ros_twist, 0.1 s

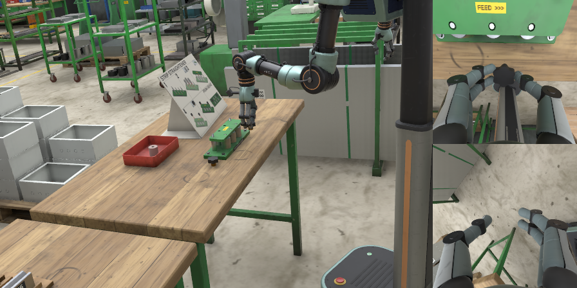R 373 -641 152, 21 -28 -94, -94 21 -27, 45, tips 0 -31 145, 12 31 146, -12 30 147. L 427 265 90, 0 0 -100, 35 -94 0, 30, tips 0 23 145, 12 -23 146, -12 -24 146. Base. Camera -785 1577 722, 68 -63 -37, -71 -70 -11

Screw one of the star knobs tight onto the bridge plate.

right_twist: {linear: {x: 0.000, y: 0.000, z: 0.000}, angular: {x: 0.00, y: 0.00, z: 0.00}}
right_gripper: {position: 0.045}
right_thumb: {thumb_x: 0.000, thumb_y: 0.000, thumb_z: 0.000}
right_index: {index_x: 0.000, index_y: 0.000, index_z: 0.000}
right_middle: {middle_x: 0.000, middle_y: 0.000, middle_z: 0.000}
left_twist: {linear: {x: 0.186, y: -0.034, z: 0.097}, angular: {x: 0.01, y: -0.01, z: 1.47}}
left_gripper: {position: 0.015}
left_thumb: {thumb_x: 0.000, thumb_y: 0.000, thumb_z: 0.000}
left_index: {index_x: 0.000, index_y: 0.000, index_z: 0.000}
left_middle: {middle_x: 0.000, middle_y: 0.000, middle_z: 0.000}
cmd_vel: {linear: {x: 0.000, y: 0.000}, angular: {z: 0.00}}
